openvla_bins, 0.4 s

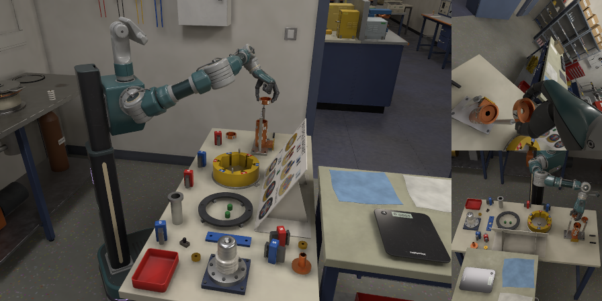R 186 -240 1627, -4 96 29, 98 10 -19, 51, tips 15 13 124, 24 78 125, 6 80 126, -10 43 56, -22 42 51. Base. Camera 1601, 0 -89 -46

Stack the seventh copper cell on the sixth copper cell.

122 149 165 128 126 127 96 126 128 128 128 128 128 128 128 127 128 128 128 128 128 128 128 128 128
